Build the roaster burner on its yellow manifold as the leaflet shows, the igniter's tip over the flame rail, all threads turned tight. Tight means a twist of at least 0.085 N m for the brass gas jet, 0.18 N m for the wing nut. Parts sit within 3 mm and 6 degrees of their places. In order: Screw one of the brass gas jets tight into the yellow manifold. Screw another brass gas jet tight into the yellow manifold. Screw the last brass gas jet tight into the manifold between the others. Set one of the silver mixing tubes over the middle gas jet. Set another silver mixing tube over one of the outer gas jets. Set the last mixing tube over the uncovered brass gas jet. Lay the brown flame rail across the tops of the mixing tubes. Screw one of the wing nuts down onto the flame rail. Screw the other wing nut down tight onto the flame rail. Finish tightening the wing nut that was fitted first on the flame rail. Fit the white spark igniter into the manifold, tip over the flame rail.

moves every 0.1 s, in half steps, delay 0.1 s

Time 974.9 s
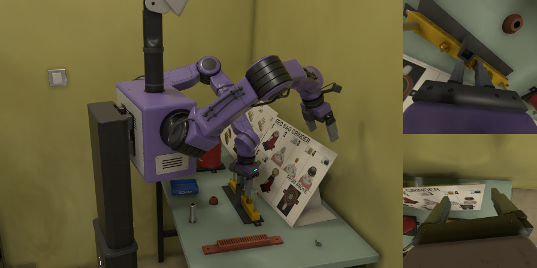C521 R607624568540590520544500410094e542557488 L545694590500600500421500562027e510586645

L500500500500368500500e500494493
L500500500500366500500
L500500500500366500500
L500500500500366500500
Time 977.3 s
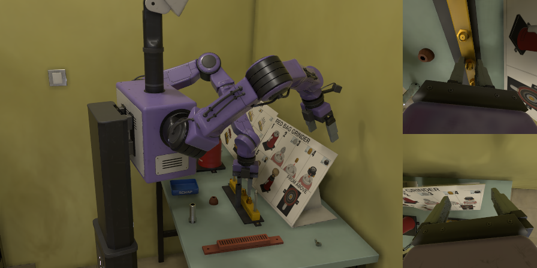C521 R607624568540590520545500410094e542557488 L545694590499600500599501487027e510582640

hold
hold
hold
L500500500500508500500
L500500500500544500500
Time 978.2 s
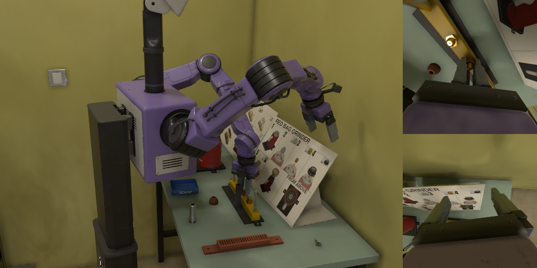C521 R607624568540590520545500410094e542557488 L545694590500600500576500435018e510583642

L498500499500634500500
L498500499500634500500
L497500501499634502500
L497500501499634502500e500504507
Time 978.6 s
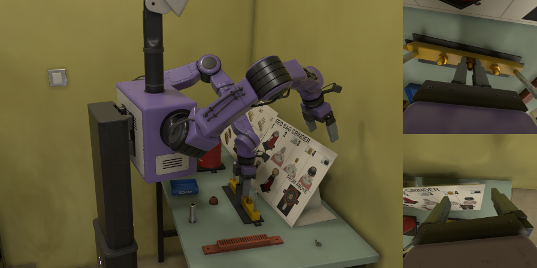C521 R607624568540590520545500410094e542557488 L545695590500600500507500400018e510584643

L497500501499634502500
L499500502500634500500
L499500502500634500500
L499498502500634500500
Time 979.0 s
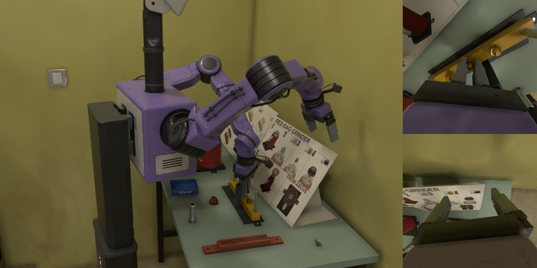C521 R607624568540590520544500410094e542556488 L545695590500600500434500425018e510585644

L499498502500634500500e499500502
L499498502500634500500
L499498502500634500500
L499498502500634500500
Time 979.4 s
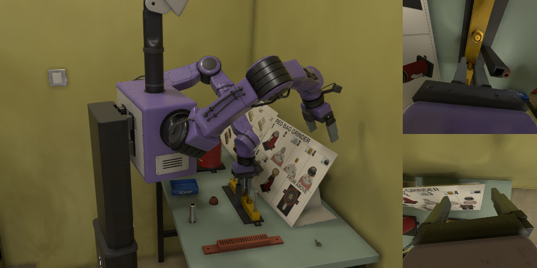C521 R607624568540590520545500410094e542557488 L545695590500600500400500494018e510586644

L501498503500634500500
L501498503502632501500
L501498503502632501500e500500500
L501498503500634500500
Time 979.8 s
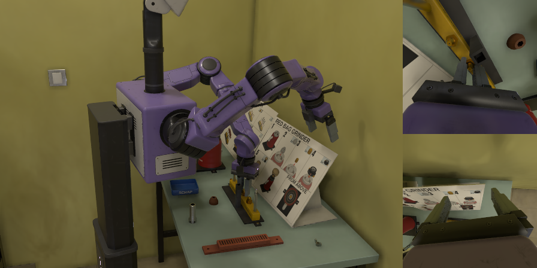C521 R607624568540590520545500410094e542557488 L544695590500600500425500566018e510587645

L501498503500630500500
L501498503500614500500
L502498501500590500500
L502498501500556500500
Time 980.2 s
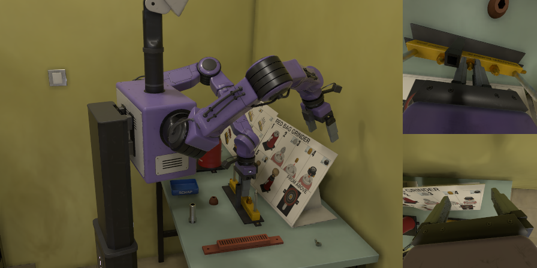C521 R607624568540590520545500410094e542557488 L544695590500600500478500597018e510587646

hold
hold
hold
hold
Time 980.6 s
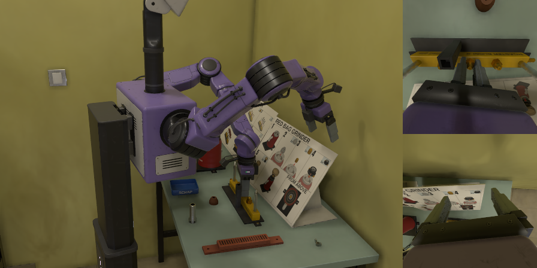C521 R607624568540590520545500410094e542557488 L545695590500600500494500600019e510587646

L499498502500504500510
L499498502500504500507
hold
hold
L500500500500478500500e501494491
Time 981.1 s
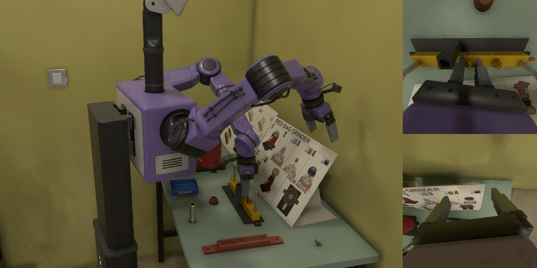C521 R607624568540590520545500410094e542557488 L545694590500600500495500600026e510587646

L500500500502434501500
L500500500502394501500
L498500499500372500500
L500500500501366498500
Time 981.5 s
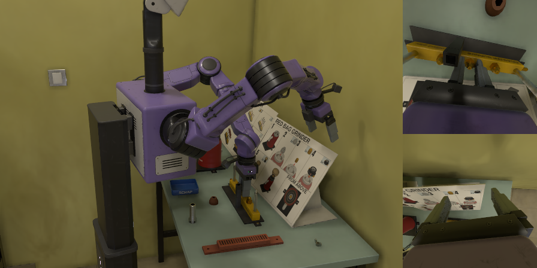C521 R607624568540590520545500410094e542557488 L545695590499600500458500591026e510587645

L500500500501364498500
L500498500500364500500e501496496
L500498500500364500500
L500498500500366500500
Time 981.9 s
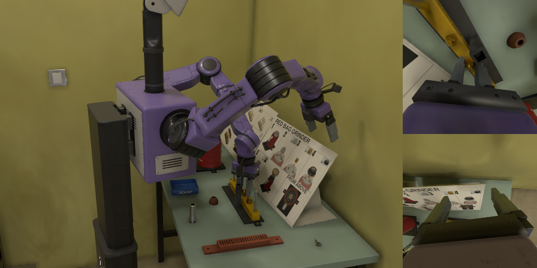C521 R607624568540590520544500410094e542557488 L545694590500600500406500533026e510586645

L499500502500366500500e499496497
L499492502500386500500
L499480502500420500500
L500460500500452500500
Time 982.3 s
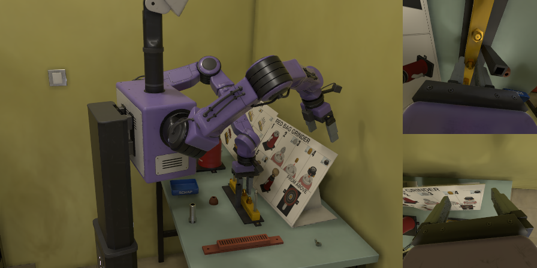C521 R607624568540590520545500410094e542557488 L545694590499600500408499461026e510585645

L500442500500468500500
L500432500501470498500
L498434499500472500500
L498442499500474500500
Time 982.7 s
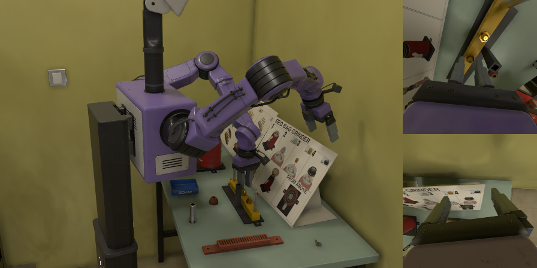C521 R607624568540590520545500410094e542557488 L545684590500600500418500442026e507579647

L500454500500480500500
L500468500500486500500
hold
hold
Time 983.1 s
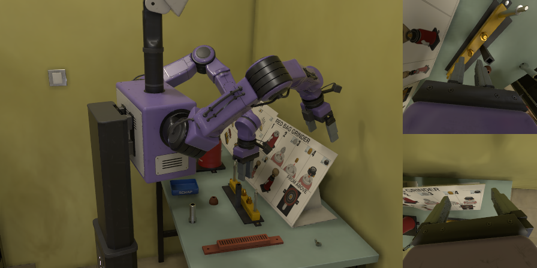C521 R607624568540590520545500410094e542557488 L545677590500600500426500433026e505575648

L500498500
hold
hold
L503492517500492493500e488482507
L505482535500484486500
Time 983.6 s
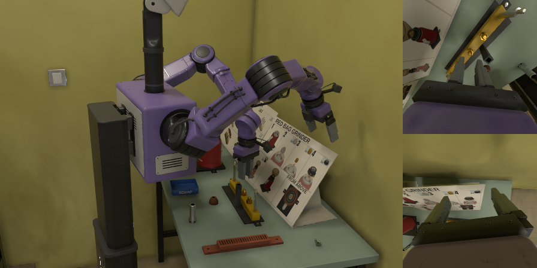C521 R607624568540590520545500410094e542557488 L545676590500600500426500433026e505575648

L507470558499476477500
L506462569496470473500
L507456579496466471500
L508454585496464471500
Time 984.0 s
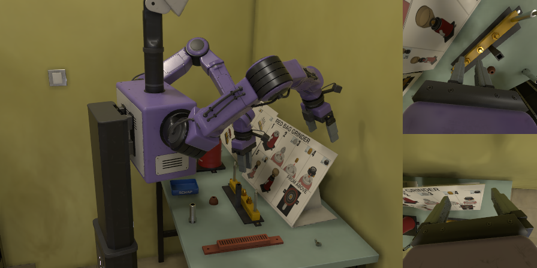C521 R607624568540590520545500410094e542557488 L546670601515599499439509421026e496567655

L509450590495462472500
L511448594494460474500
L511442602491458477500
L509440608492458480500e412476551
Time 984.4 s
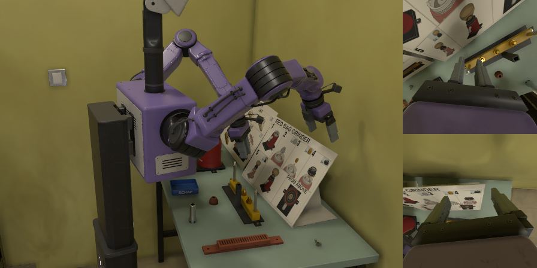C521 R607624568540590520545500410094e542557488 L548662617531595501461513409026e483561666

L507436614492456483500
L508436617495456487500
L509434615494454491500
L509432615493454493500
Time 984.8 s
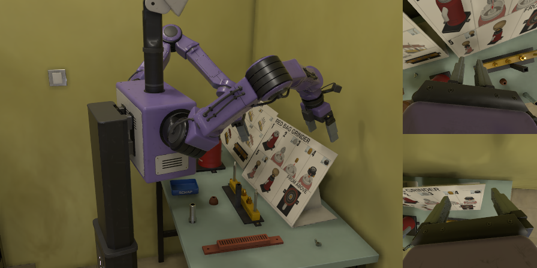C521 R607624568540590520545500410094e542557488 L549652634538592504483511402026e471559672

L509432615492454494500
L509432615493452496500
L509432615493452496500
L511434612493452496500
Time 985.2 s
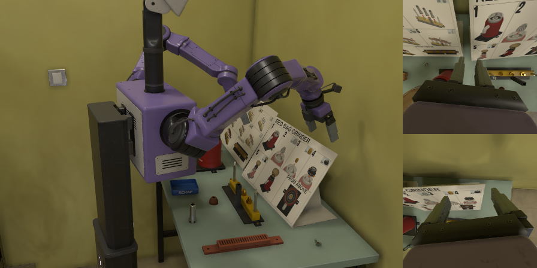C521 R607624568540590520545500410094e542557488 L551639655539591511515506401026e457559679

L510438603495458494500
L509446590495462494500
L506458569496470495500
L504470551497478498500
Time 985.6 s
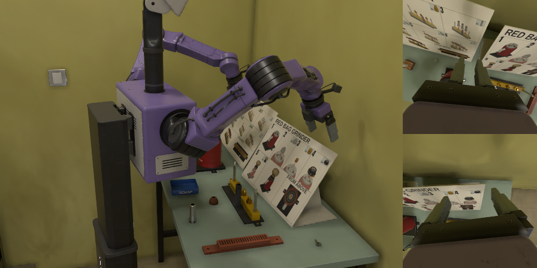C521 R607624568540590520545500410094e542557488 L552630671539590517537501407026e451560680

L504482529498488499500
L503490514
hold
hold
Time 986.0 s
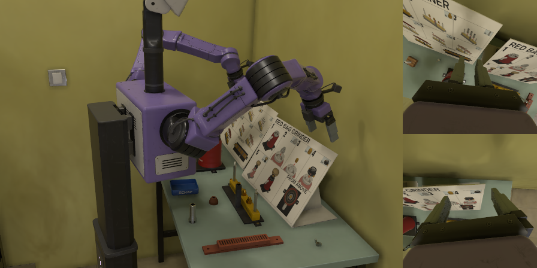C521 R607624568540590520545500410094e542557488 L553628675539590518542500409026e451560680

hold
B497500500
B488500500
B474500500
B460500500
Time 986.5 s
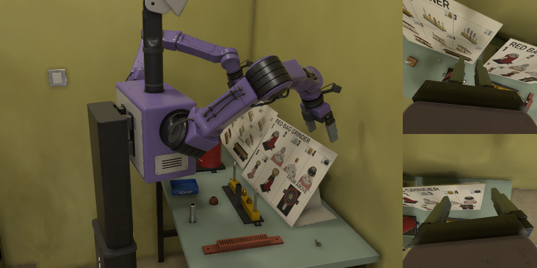C521 R605625568539590519545500410094e538557486 L552628675538591518542500409026e447560678

B449500499
B440500499
B434500500
B432500500
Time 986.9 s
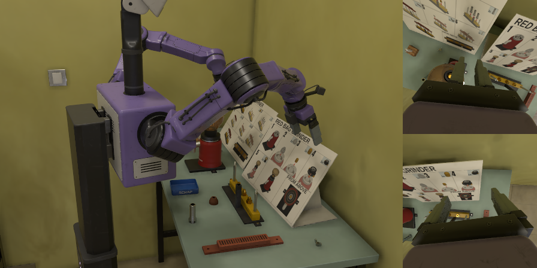C521 R585624558540590520544500410094e517557476 L531628665539590518542500409026e426560669

B434500500
B438500500
B445500500
B456500500
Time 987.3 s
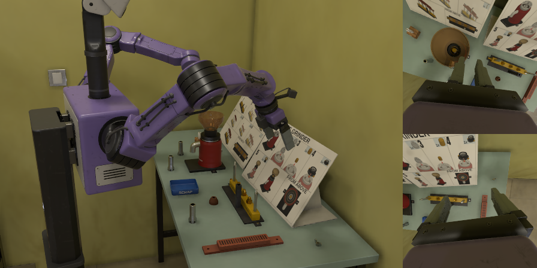C521 R561624547540590520545500410094e494557466 L507627654539590518542500409026e403560658

B469500500
B483500500
hold
hold
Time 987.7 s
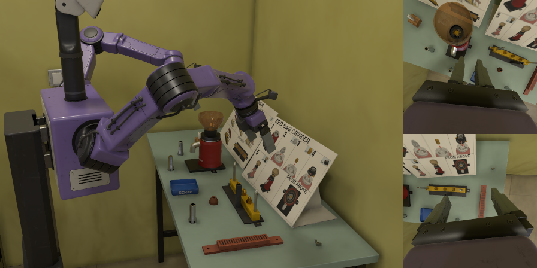C521 R550623542540589520544500410094e486557462 L497627649539590518542500409026e395560655

hold
hold
hold
hold
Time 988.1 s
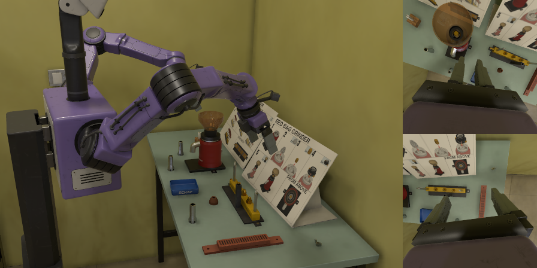C521 R552624543539590519544500410094e487557462 L498628650539590518542500409026e396560655

hold
L502502501
hold
hold
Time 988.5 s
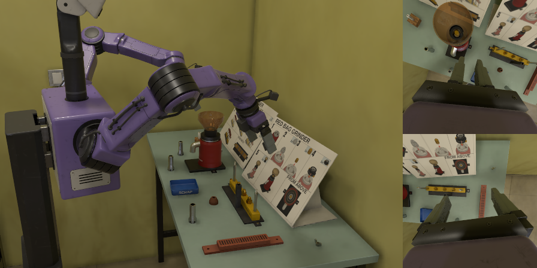C521 R552624543540590520544500410094e487557462 L498628650539590518542500409026e396560655

hold
L495514475502508501524
L494534448503518502500
L492556415505528503500
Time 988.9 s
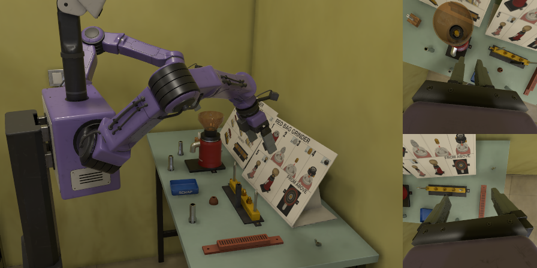C521 R551624543540590520545500410094e487557462 L497629648539590518540501408041e396560655

L490566397505534503500
L488572383504538505500
L485574379502540504500
L488574376502540504500
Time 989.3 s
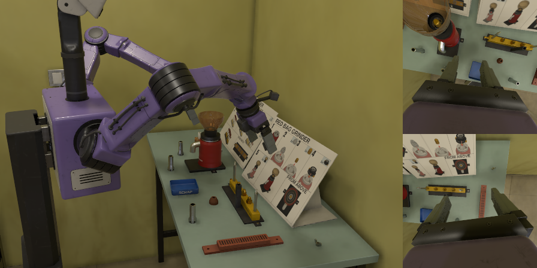C521 R552624543540590519544500410094e487557462 L496640631540591513521504402050e402560653

L488574376502540501500
L491572375500538500500
L491572375498536499500
L492572373498534499500
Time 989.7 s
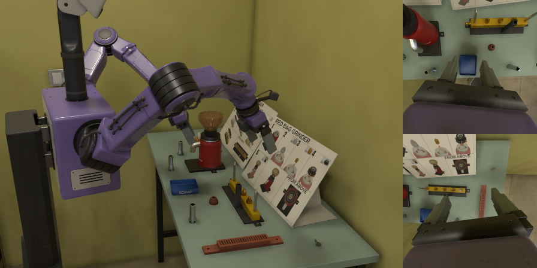C521 R552624543540590519544500410094e487557462 L494651613541591506501506400050e411560651

L490572372498534499500e589512454
L493568372496532499500e591518448
L493566372494530498500
L494564370494528498500
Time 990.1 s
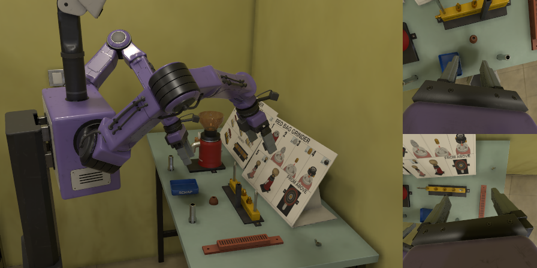C521 R552624543540590519544500410094e487556462 L492664589541591496480505402050e429563641

L494560370494526498500
L496558381493522500500
L498554397494520501500
L505548426496516499500
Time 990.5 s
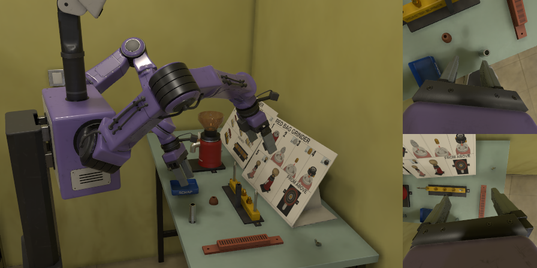C521 R552624543540590519544500410094e487557462 L491675568540591487466502406050e443571631

L509540451496512499500
L509526477
L504512491
hold
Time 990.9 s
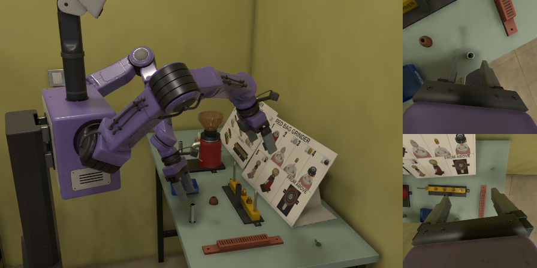C521 R552624543540590520544500410094e487557462 L492681559538591483460500409050e448576627

hold
hold
hold
hold
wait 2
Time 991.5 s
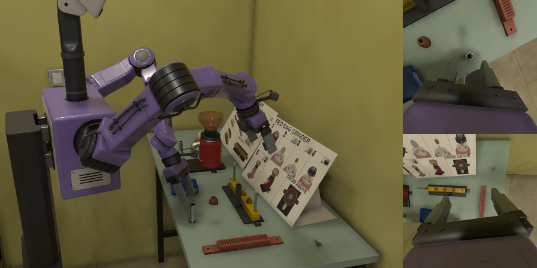C521 R552624543540590520544500410094e487557462 L492681559539591483459500409050e448576627

hold
L506514499
L509530497
L516546494
L519552494
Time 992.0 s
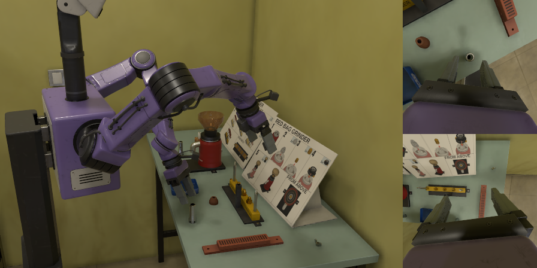C521 R551624543540590520544500410094e487557462 L493685559539591483459500409050e450579626

L519550494e523534477
L516542494e519530479
L514530493501500498500e514522483
L509522497
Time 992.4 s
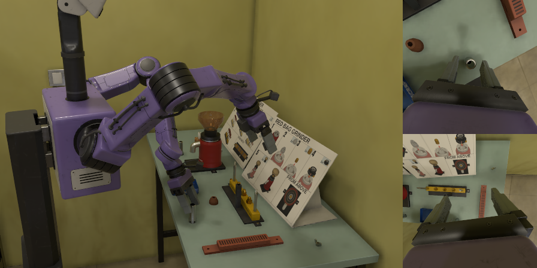C521 R552624543540590520544500410094e487556462 L496693557539591483460500409050e453584623

L507512497
L503506499
hold
hold
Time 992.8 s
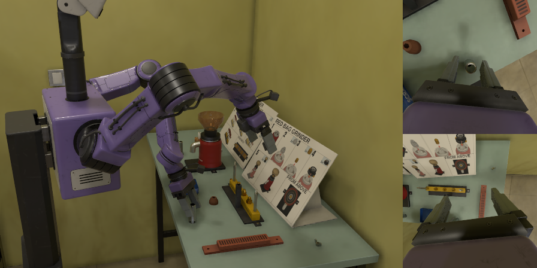C521 R552624543540590520544500410094e487557462 L497695557539591483460500409050e454586622

hold
L500500500500500500460
L500500500500500500460
L500500500500500500460
L499500502500500500478
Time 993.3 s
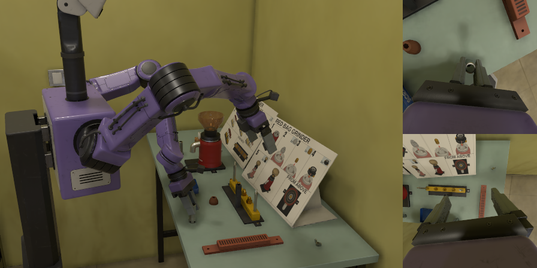C521 R552624543540590520544500410094e487557462 L497694557539590483460500409021e454586622

L499502502
hold
L501492503502498501500
L503474507502496501500
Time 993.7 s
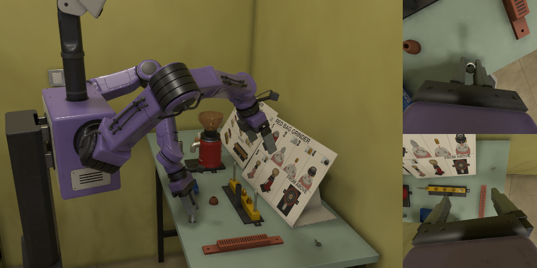C521 R552624543540590520544500410094e487557462 L497694557539590483460500409021e454586622

L518456520502490501500
L540448541502484501500
L562448562502478501500
L578452577503474499500
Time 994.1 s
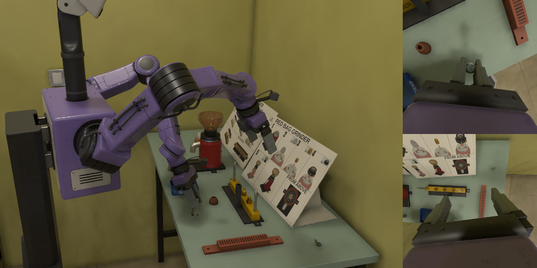C521 R552624543540590520544500410094e487557462 L502687563540591487467501406021e451580625

L585456584501474498500
L590460588503474499500
L592464589503476499500
L593468587506478499500
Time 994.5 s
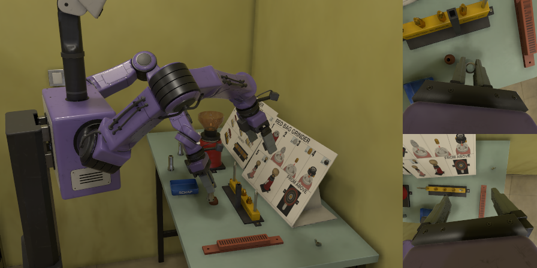C521 R552624543540590520544500410094e487557462 L517680577541591494482502402021e449579629

L597470585507478497500
L601472579507478497500
L600476559504476498500
L593480530499478497500
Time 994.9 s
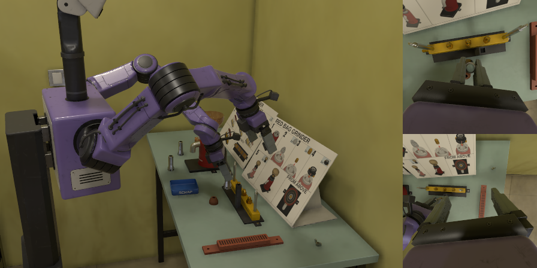C521 R552624543540590520544500410094e487557462 L534675591542591503495505400021e450583628

L577490504494480498500
L557500491492484497500
L532508488492488497500
L516506491
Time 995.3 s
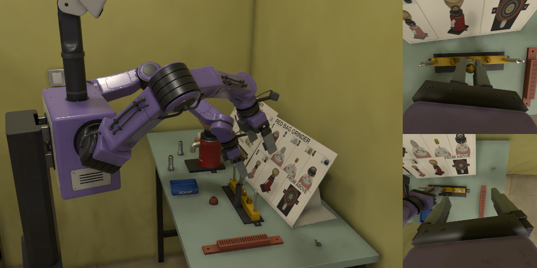C521 R552624543540590520544500410094e487557462 L545675591542591504505502400021e454589624

hold
hold
L498500499
hold
hold
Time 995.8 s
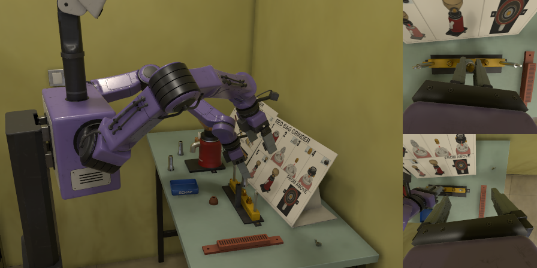C521 R552624543540590520544500410094e487557462 L546675590542591503506501400021e455591623

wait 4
L500508500
L498518499497500501500
L498526499
L498528499e506510492
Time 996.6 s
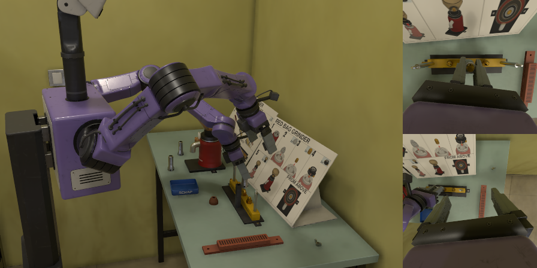C521 R552624543540590520544500410094e487557462 L546677590542591503506500400021e455592623

L500524500500500500500e507510490
L501520498
L500514500
L500510500
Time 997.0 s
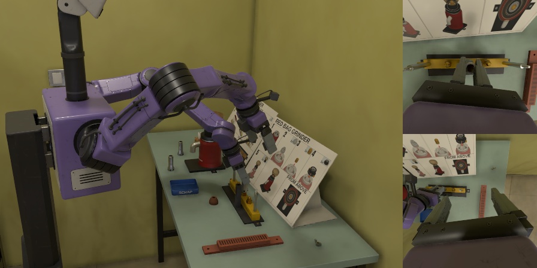C521 R552624543540590520544500410094e487557462 L546681590542591502506500400021e456594622

L499506502
hold
hold
hold
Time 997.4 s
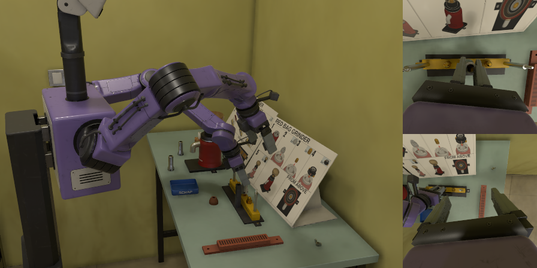C521 R552624543540590520544500410094e487557462 L546682590542591502506500400021e456594622

L498502499500500500513
hold
hold
hold
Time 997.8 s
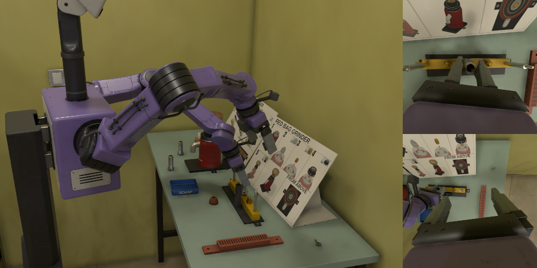C521 R552624543540590520544500410094e487557462 L546683590542590502506500400034e456594622

L500496500
L493484500
L486468500
L478454500
L476446500
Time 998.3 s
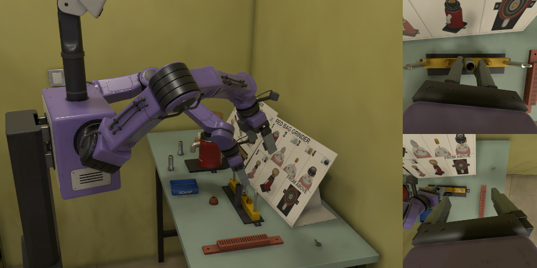C521 R552624543540590520545500410094e487557462 L545680590543590502506500400034e455591623

L477450499
L479460498
L487476498
L494488498
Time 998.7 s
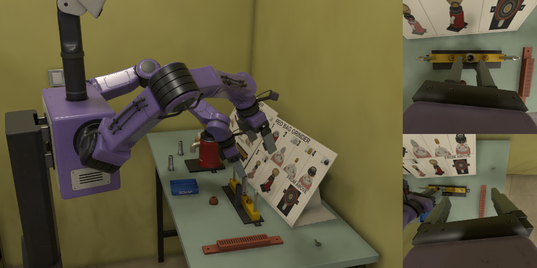C521 R551624543540590520545500410094e487557462 L541672590543590502506500400034e452584626

hold
hold
hold
L478504519500494500516
